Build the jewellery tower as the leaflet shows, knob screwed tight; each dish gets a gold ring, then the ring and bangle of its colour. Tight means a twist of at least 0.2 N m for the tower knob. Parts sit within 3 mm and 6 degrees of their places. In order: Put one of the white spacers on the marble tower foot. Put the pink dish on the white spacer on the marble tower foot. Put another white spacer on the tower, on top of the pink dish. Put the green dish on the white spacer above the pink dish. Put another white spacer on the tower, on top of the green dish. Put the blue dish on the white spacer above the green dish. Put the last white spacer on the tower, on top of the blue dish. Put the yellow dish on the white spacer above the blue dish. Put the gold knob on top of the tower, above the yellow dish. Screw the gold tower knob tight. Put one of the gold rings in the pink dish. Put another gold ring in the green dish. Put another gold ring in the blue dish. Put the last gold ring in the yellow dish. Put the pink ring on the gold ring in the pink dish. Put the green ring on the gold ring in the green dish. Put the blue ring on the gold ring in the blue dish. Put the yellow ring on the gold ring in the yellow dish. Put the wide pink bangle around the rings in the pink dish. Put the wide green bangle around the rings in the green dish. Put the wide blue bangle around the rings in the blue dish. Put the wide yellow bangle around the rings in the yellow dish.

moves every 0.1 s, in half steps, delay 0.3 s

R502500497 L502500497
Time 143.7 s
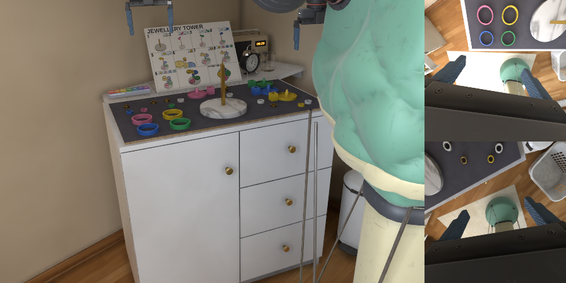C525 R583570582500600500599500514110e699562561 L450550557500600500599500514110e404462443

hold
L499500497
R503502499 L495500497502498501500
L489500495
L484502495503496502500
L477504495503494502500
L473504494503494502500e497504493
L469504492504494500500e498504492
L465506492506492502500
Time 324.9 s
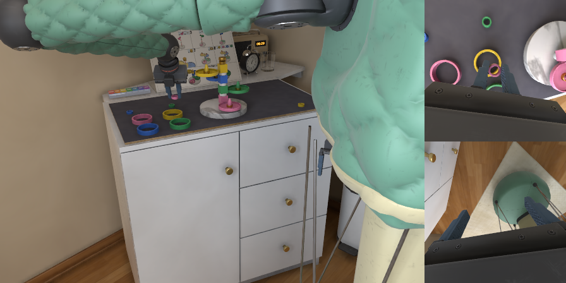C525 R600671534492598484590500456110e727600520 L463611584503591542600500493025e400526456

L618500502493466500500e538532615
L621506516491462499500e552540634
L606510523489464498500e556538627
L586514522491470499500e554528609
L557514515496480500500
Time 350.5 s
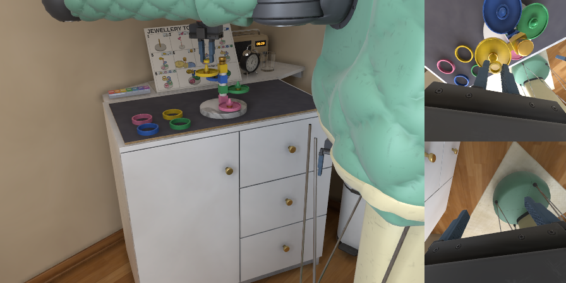C525 R600671534492598484590500456110e727600520 L490582591500600500591500459024e412517492

hold
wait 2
L504500498
L506500499
hold
hold
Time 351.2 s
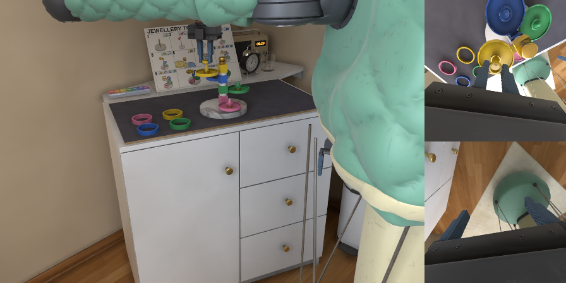C525 R600671534492598484590500456110e727600520 L490582592500600500591500459024e412517493

hold
L502504497
L502512497
L502524497
L501532498
L503528499
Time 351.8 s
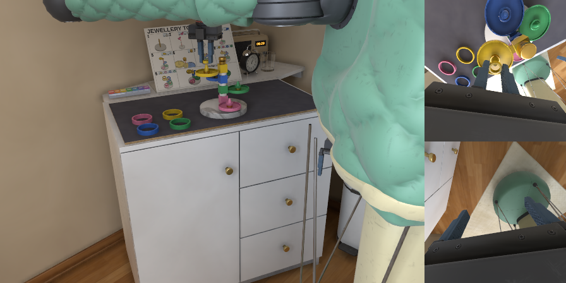C525 R600671534492598484590500456110e727600520 L490583592500600500591500459024e412517493

L503520499502500501512
hold
hold
hold
hold
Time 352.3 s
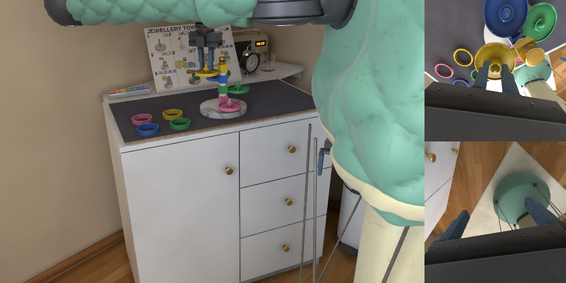C525 R600671534492598484590500456110e727600520 L490589592500600500591500459027e412520493

hold
L500496493501500498500
L494490484502500497540
L481482471510502495540
L466478461519504493540
L443484456526500489540e458490396
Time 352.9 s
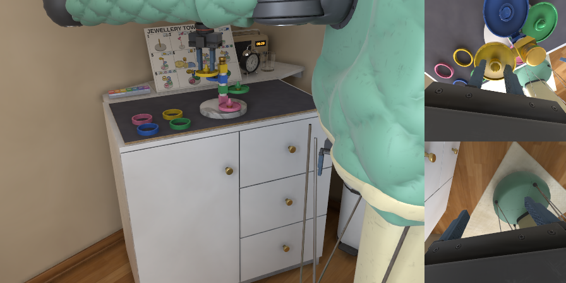C525 R600671534492598484590500456110e727600520 L490589591500600500591500459036e412520493

L423494457529492488520
L410516463525478490500
L404534471519466493500
L405552481513460494500
L402562486512458496500
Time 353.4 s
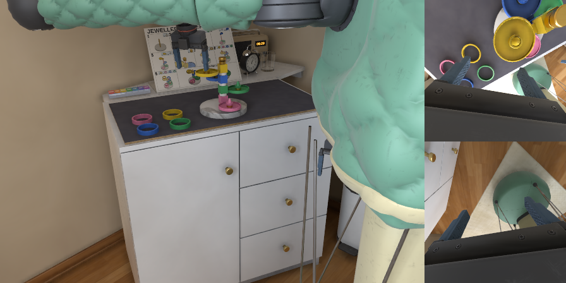C525 R600671534492599485590500456110e727600520 L476585582508598520592501462094e403518470

L403568488516462498500
L403570488519468500500
L408572491519474500500e496504459
L418568494519480500500e499504476
L430560498515484503500e498502484
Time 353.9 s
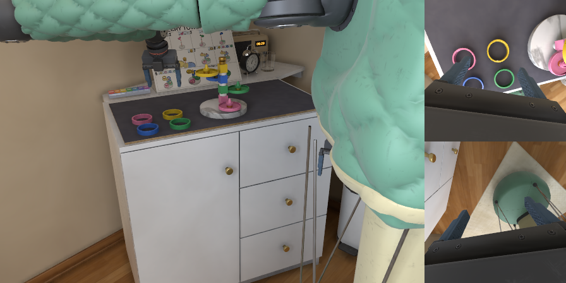C525 R600671534492598484590500456110e727600520 L448602577501593536600500497094e398521444

L446550499511488502500
L467534500506494502500
L483520501
L494508498502500501500
hold
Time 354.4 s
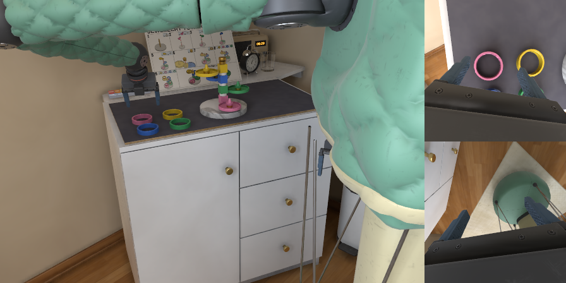C525 R600671534492598484590500456110e727600520 L431616577496589546599500510094e398521439

L502500497
hold
L503502499
L503508499
L503518499
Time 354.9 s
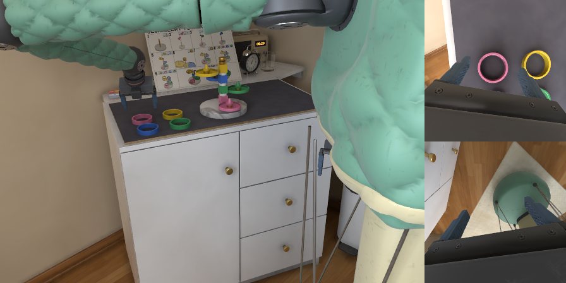C525 R600671534492598484590500456110e727600520 L430617576495588547599500510094e398522439

L503532499
L502542501
L503538499
L503528499500500500475
L503512499
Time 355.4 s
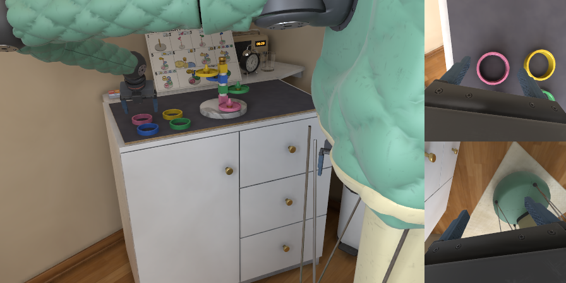C525 R600671534492598484590500456110e727600520 L430623577495588547599500510094e398524441

L501506498
hold
hold
hold
L504500498500500500494
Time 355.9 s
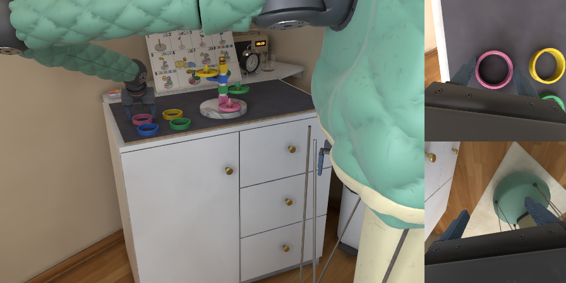C525 R600671534492598484590500456110e727600520 L430627577495588547599500510073e398525443

hold
hold
L501500498
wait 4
L501500498
hold
hold
L501490498
L507480497
L523468498
L545462496502498501500
L576458497
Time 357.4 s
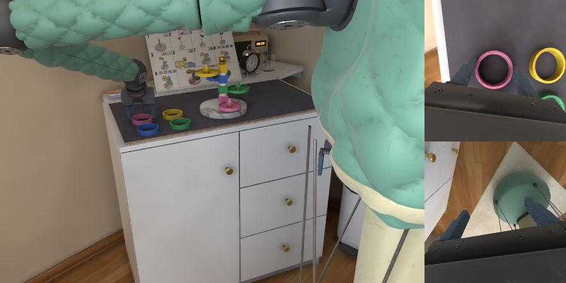C525 R600671534492598484590500456110e727600520 L430627577495588547599500510073e398525442

L602460497502498501500
L618464498503498499500
L625468495504498500500e506506549
L627468499
L625468502500500500500
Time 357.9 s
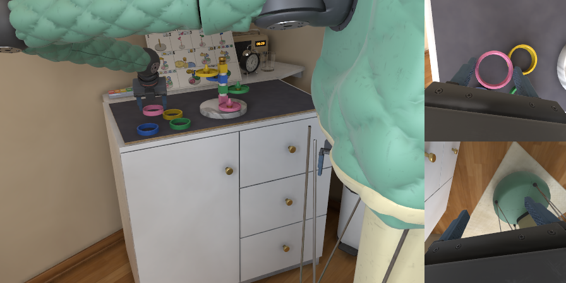C525 R600671534492598484590500456110e727600520 L444617577494588547599500512073e398524443

L629472507
L626476512497502501500
L627484518497502501500e530522608
L625492521496502500500e538522615
L611502524498502499500e540524604
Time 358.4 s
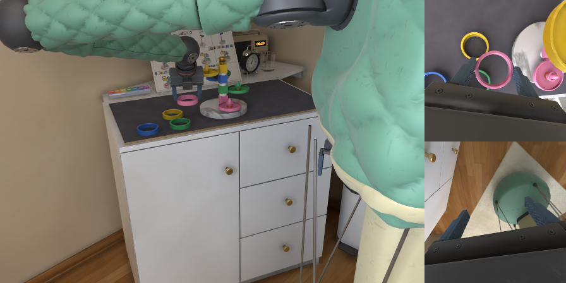C525 R600671534492598484590500456110e727600520 L475609577494587549599500513073e401527458

L597508523e540526593
L570510517500502500500
L541508510
L517504504
hold
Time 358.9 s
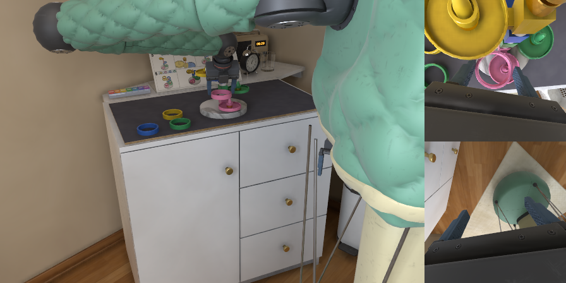C525 R600671534492598484590500456110e727600520 L505608583495588547599500511073e409534483

hold
L503504499
L503512499
L503520499
L503528499
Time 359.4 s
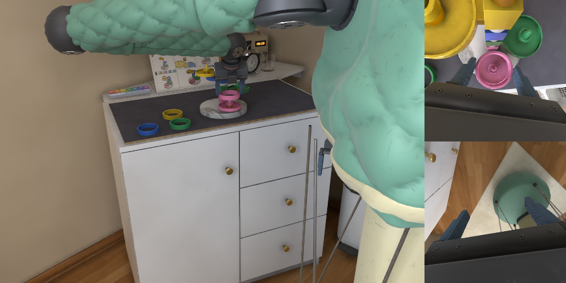C525 R600671534492598485590500456110e727600520 L510609584495588547599500510073e412536488

L502532497
L502532497
L501524498
L501516498500500500512
L501508498
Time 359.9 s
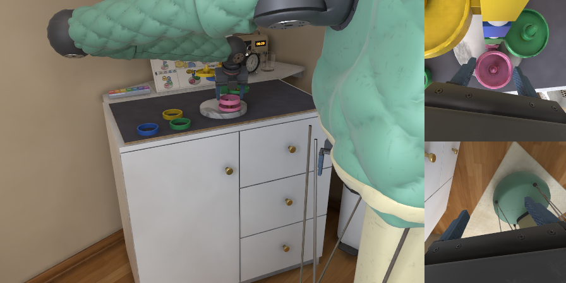C525 R600671534492598484590500456110e727600520 L510615585495588546599500511073e413539488

hold
hold
hold
hold
L503494495
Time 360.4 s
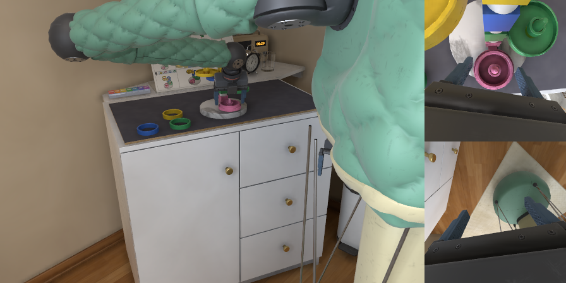C525 R600671534492598484590500456110e727600520 L510618585495588547599500510085e413540489

L502484489
L494474480497506501500e489478488
L481466471493512500509e478464471
L456470462486524500500e470456450
L430478457478536500500e467452433
L405488452470548502500e466452423
L393496452465554506500e471454431
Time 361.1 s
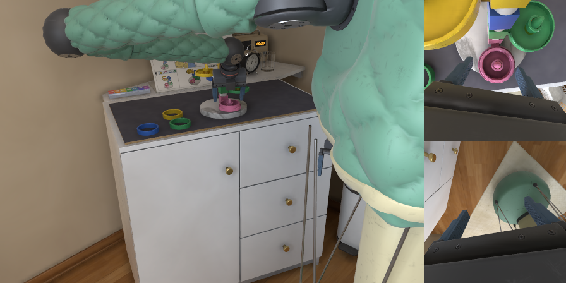C525 R600671534492598484590500456110e727600520 L508613581497589545600500506085e410536485

L386498452465558510500
L389500454465558513500
L400508459470552514500
L420518465477542514500
L447530475484528511500
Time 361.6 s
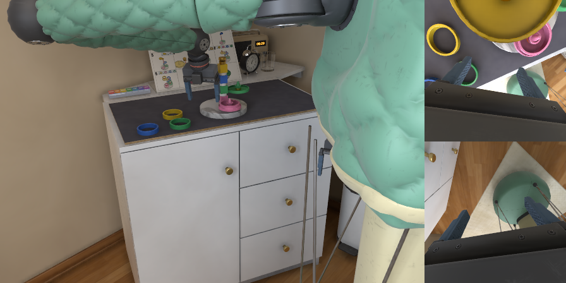C525 R600671534492598484590500456110e727600520 L484610570507598520594501466094e402524466

L473536487490514508500
L490534493
L498524496499502502500
L501512498
hold
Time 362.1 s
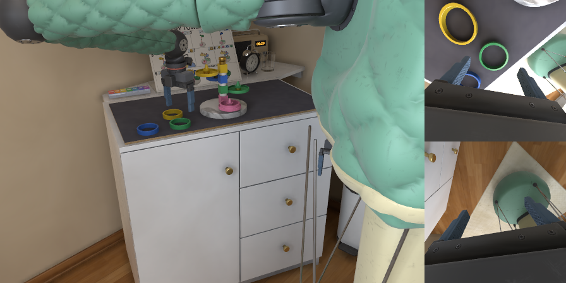C525 R600671534492598484590500456110e727600520 L466616562501600500578500437094e401524461

hold
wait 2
L504510498
L504520498
L503534499e506506520
L503542499e506506523
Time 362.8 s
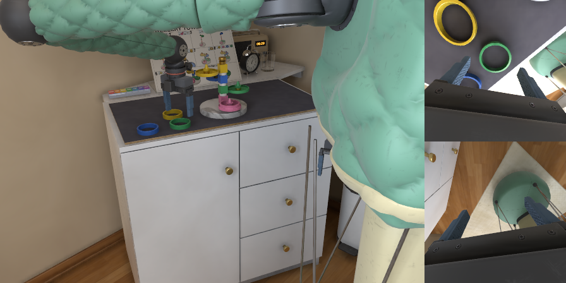C525 R600671534492598484590500456110e727600520 L466618562501600500578499437094e401524461

L501538498
L501528498502500501475
L501512498
L501504498
hold
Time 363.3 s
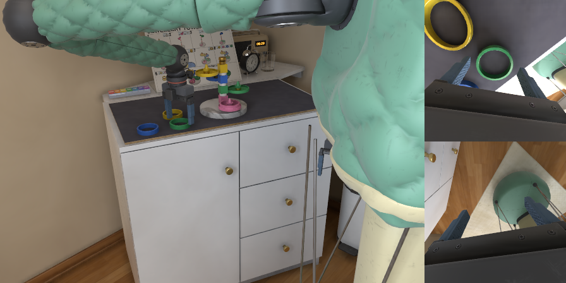C525 R600671534492598484590500456110e727600520 L466627562501600500578499437094e402526464

hold
L503502499500500500494
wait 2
L504492498
L507480497
L520462499500504500500
L540448497499508502500
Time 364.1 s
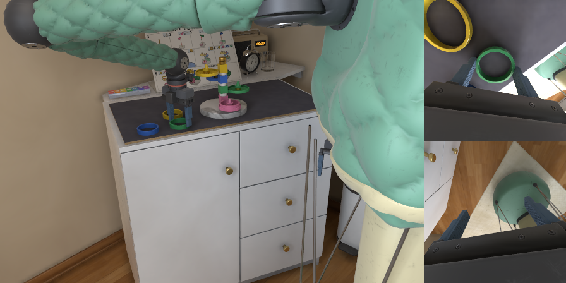C525 R600671534492598484590500456110e727600520 L466628562500600500578500437073e402527464

L569438497499514502500
L591438495500520500500
L608434496500524500500e518488561
L612436496500524500500e521484571
L613440506500526500500
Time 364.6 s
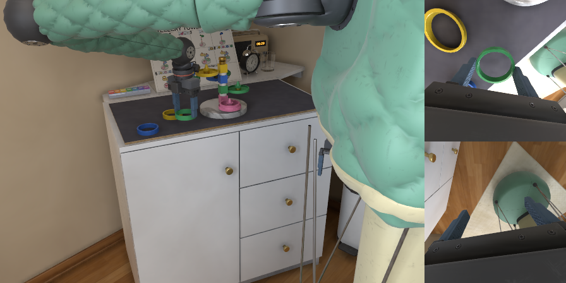C525 R600671534492598484590500456110e727600520 L473618562500600500574500433073e402525466

L610444518498530499500
L604452541498536499500
L600460560500540500500
L593468577500540500500e565488621
L582474587500536500500
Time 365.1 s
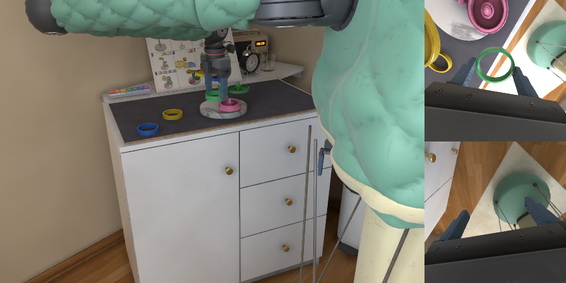C525 R600671534492598484590500456110e727600520 L501602564500600500557500418073e408522483

L556488594500524500500
L530500598
L500518595503496499500
L481528585503486499500e531512537
L476526559503486499500
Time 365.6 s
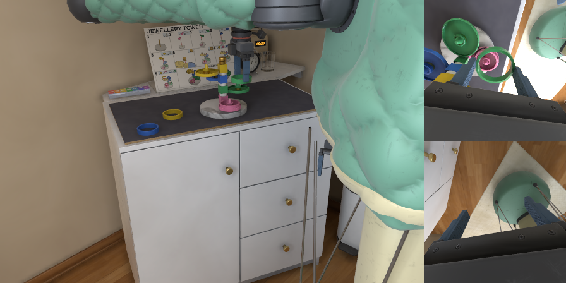C525 R600671534492598484590500456110e727601521 L522595584500600499529499404073e422520509

L484516532502492501500
L492512512502496501500
hold
hold
L499500497
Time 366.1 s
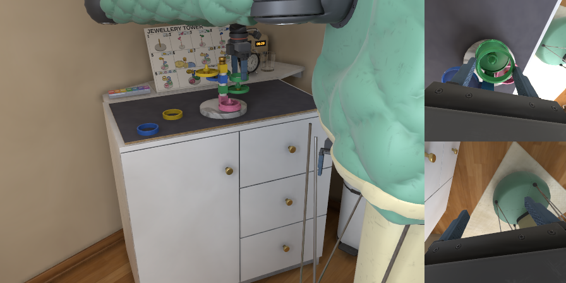C525 R600671534492598484590500456110e727599520 L520600602500600500535500406073e429523517

hold
hold
L499506497
L499512497
L499522497
L501528498
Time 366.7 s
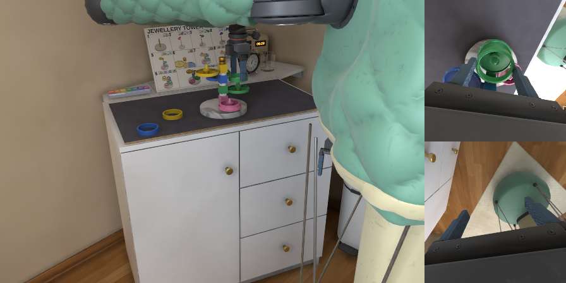C525 R600671534492598484590500456110e727600520 L519600603500600500536500407073e429523517

L501532498
L501532498
L501524498
L501516498499500502512
L501508498
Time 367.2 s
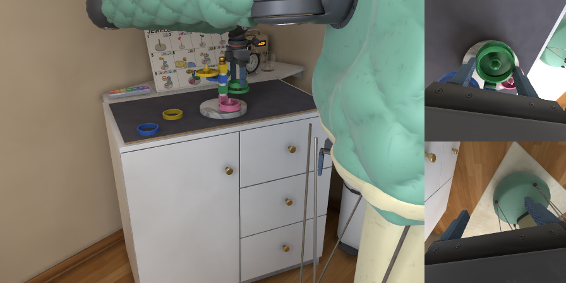C525 R600671534492598484590500456110e727600520 L519606603500600500536500407073e429526517

hold
hold
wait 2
L503492495
L508482491
L512470482e499486502
